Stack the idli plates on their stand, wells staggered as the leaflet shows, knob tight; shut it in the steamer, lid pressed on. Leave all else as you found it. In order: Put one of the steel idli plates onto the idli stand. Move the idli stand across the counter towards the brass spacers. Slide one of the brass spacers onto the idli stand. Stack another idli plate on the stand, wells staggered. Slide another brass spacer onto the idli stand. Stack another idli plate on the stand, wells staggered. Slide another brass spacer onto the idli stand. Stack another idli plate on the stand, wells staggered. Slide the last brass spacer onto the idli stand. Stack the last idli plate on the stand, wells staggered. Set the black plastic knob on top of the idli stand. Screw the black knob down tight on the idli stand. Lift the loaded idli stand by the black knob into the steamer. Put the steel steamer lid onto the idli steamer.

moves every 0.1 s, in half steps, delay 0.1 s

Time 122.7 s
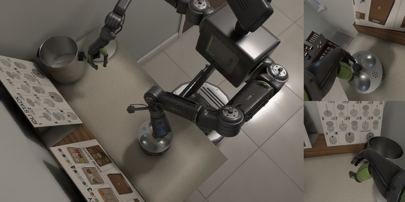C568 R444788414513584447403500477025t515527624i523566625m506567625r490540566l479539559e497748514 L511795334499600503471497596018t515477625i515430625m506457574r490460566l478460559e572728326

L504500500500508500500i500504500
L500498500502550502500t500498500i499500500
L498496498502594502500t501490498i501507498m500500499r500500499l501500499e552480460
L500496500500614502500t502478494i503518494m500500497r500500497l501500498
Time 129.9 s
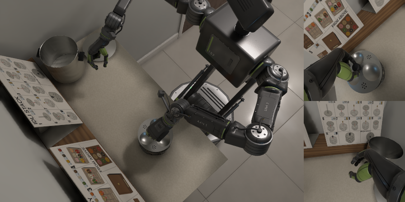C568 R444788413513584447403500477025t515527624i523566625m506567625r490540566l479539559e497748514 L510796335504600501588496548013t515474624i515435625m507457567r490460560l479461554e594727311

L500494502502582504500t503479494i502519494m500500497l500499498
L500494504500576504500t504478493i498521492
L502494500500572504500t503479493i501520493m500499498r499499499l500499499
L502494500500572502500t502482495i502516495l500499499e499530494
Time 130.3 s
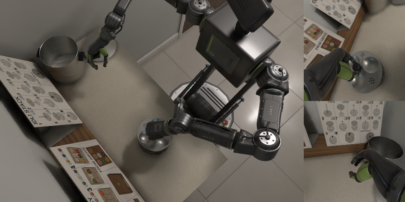C568 R444788414513584447403500477025t515527624i523566625m506567625r490540566l479539559e497748514 L510796336504600499599496489013t516473624i516434625m507457564r490460557l479460552e602730306

L504494502500574502500t501483495m500499499r500499499
L504494502500576502500m500499499r500498499l500499499
L504496502500580502500i502516495
L504496503498590502500t499483495i502517494e448540518
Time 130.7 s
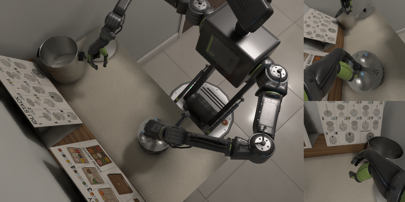C568 R444788413513584447403500477025t515527624i523566625m506567625r490540566l479539559e497748514 L510796336503600498578496438013t518473624i515434625m507455563r490458556l478459551e601739305

L506496503498602500500
L506496503500610500500t498488497i502513496e411516549
L506496501500616502500
L508498501498618502500t499484496i503517495
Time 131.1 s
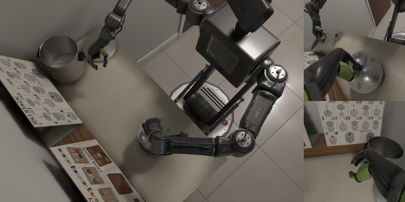C568 R444788413513584447403500477025t515527624i523566625m506567625r490540566l479539559e497747514 L510796336500600497512497401014t517473624i515434625m507455562r490457556l478458551e587746312

L510498501498618500500t500481494i504521493
L508498499498584500500t500478493i504523492e434492568
L508498499498536498500t501476492i504524491
L508496497t501481494i503520493
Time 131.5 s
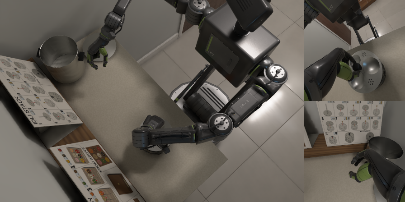C568 R444788414513584447403500477025t515527624i523566625m506567625r490540566l479539559e497747514 L511796337498600498445497417013t516473624i515434625m507455562r490457556l478458551e569747326

Lt500487497i502514496r500499499
Lt501485496i503517495
Lt501487497i502514496
Lt500493499i501508498
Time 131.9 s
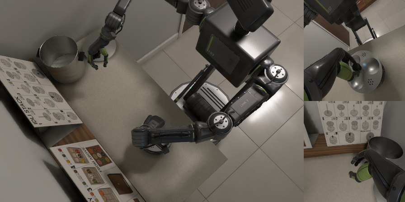C568 R444787413513584447403500477025t515527624i523566625m506567625r490540566l479539559e497747514 L511796336498600498444497417014t515473624i515434625m507455562r490457555l478458551e568746328

Lt500498499i500503499
Lt500501500i500499500
L504494500t500503500i500497500
L504494500500492502500t500505500i500496500
L502494504500450500500t500506500i500495500m500501505r500500503l500501504
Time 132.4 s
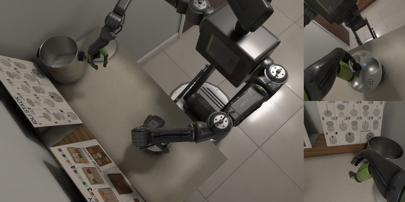C568 R444788413513584447403500477025t515527624i523566625m506567625r490540566l479539559e497747514 L511795336498600497444497417017t515475624i515431625m507455562r490457555l478458551e568746328

L504496503500406498500t500504500m500502507r500501505l500501503e568502433
L504496500500386500500i500498500m500502508r500503507l501502506
L502496500502382500500m499500506r500502504l500500503e598496430
L500496500502384500500m499499505r500500502l500500503
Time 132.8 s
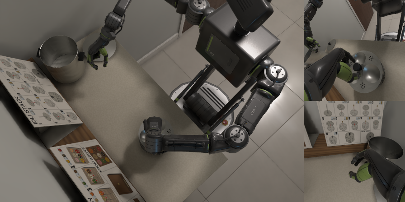C568 R444788413513584447403500477025t515527624i523566625m506567625r490540566l479539559e497747514 L511795336500600495498495400023t515480624i515426626m507457569r490458560l478460555e581746315

L500496500502390500500r500500502l500500502e578470460
L500498500502402502500m500500502e565456474
L502496500502414502500r500500502
L502494500500420502500i500501500r500500502l501500501e528440499
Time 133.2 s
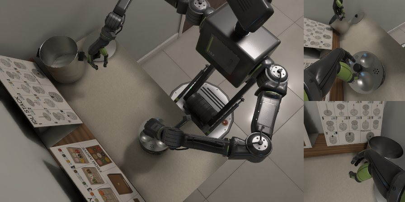C568 R444788414513584447403501477025t515527624i523566625m506567625r490540566l479539559e497748514 L511795336504600497572495431024t515480624i515426625m506456574r490459564l478460558e598740306

L502500498500424500500
L502498500502428500500r500501501
L502498500502432500500r500501501l500501501
L504500500502428498500e486472514
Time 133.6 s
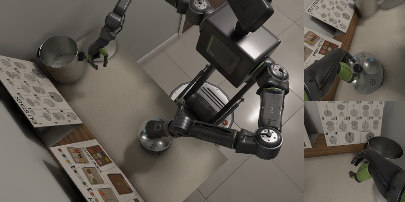C568 R444788414513584447403500477025t515527624i523566625m506567625r490540566l479539559e497748514 L510795336504600499599496488024t515480624i515427625m506457574r490459565l479460559e602727307

L504500500500422498500e478512505
L504500498500416498500e472538499
L503498496500406498500
L503498496500392498500
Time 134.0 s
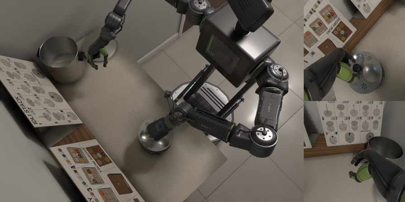C568 R444788413513584447403500477025t515527624i523566625m506567625r490540566l479539559e497748514 L511795335504600502588496546024t515480624i515427625m506457574r490460566l479461560e598727309

L504498498500384498500
L506500499500380498500e414500557
L508500501500380496500
L508500501500382496500e425504563
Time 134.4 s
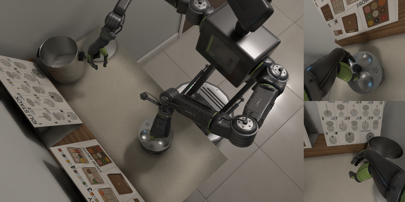C568 R444788414513584447403500477025t515527624i523566625m506567625r490540566l479539559e497747514 L511795335500600504522496598024t515480624i515427625m506457574r490460566l479461560e583727317

L508500501500412496500
L506496501500460498500
hold
hold
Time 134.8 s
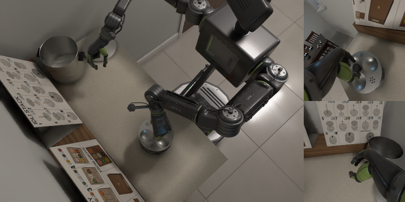C568 R444788414513584447403500477025t515527624i523566625m506567625r490540566l479539559e497747514 L511795335499600503471497596023t515480624i515427625m506457574r490460566l479461560e572728326

Lt500499500i500501500
L504500502t500495500i500505500
L504504502
Lt500496500i500505500
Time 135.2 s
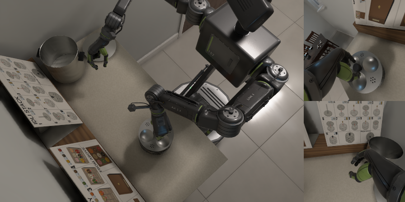C568 R444787413513584447403500477025t515527624i523566625m506567625r490540566l479539559e497747514 L512795335499600503472496596022t515479624i515428626m506457574r490460566l479461560e572728326

Lt500499500i500505500
L504500500t501494499i501507499m500500499r500500499l500500499
L504500500500508500500t501483496i502516495m500500497r500500497l501500498
L502500498500548500500t503472491i504525490l501500497
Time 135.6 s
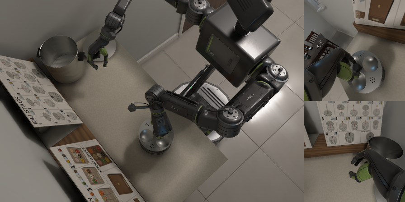C568 R444788414513584447403500477025t515527624i523566625m506567625r490540566l479539559e497747514 L512795335499600503472496596015t515476624i516434625m506457574r490460566l479461559e572728326

L500498498500594502500t502471490i504526489m500500497r500500497e548482462
L500498500500614502500t503469489i504527489m500500497r500500497l501500497
L498498500500618502500m500500497r500500497e574494447
L498496502502618504500m500500497r500500497l501499498
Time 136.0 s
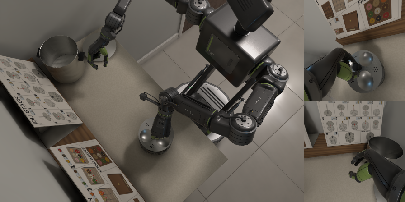C568 R445788414513584447403500477025t515527624i523566625m506567625r490540566l479539559e497748514 L511796335502600503529496595013t515474624i517435625m506457570r490460562l479461556e582726319

L498496502502616504500t504471490m500500497r500500497l500500498e577512452
L498496504500604504500t504473491i502525490m500500497l500500498e561506468
L498496504500590504500t504475492i502523491m500500497r499499497l500500498
L500496504500582504500t504478493i503520493m500500497e534516482
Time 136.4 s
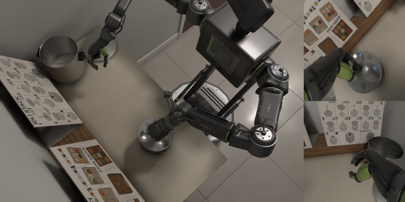C568 R445787413513584447403500477025t515527624i523566625m506567625r490540566l479539559e497747514 L511796335504600501591496541013t515474624i516435625m506456566r491460559l479461554e598727309

L500494502500578504500t503480494i503517494m500499498l500499499
L502494502500574502500t501483495i502516495r500499499l500499499
L504496502500572502500m500499499e503536492
L504496500500574504500i503516495r500498499l500499499
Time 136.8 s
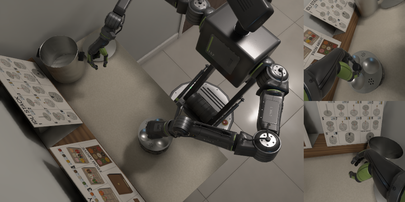C568 R444788413513584447403500477025t515527624i523566625m506567625r490540566l479539559e497747514 L511796336505600499597495476014t517474624i515435625m506456563r490459557l479460552e603732306

L504496502500576502500t500482495i503518494e480546500
L504496502498580502500t500480494i504520493l500499499
L504496502498590502500t500478493i504523492
L506496501500602502500e433534530
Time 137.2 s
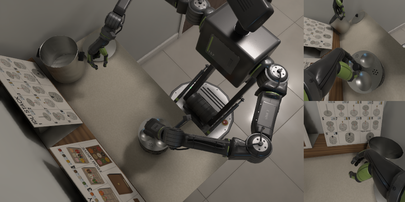C568 R444788414513584447403500477025t515527624i523566625m506567625r490540566l479539559e497747514 L511796337503600497567496426013t517473624i516434625m506455563r490458556l478459551e599741306

L506498503500610502500t500477493i503524491
L506498503500616502500e403512562
L508498501498618502500
L508500501498618502500t501479493i503522492
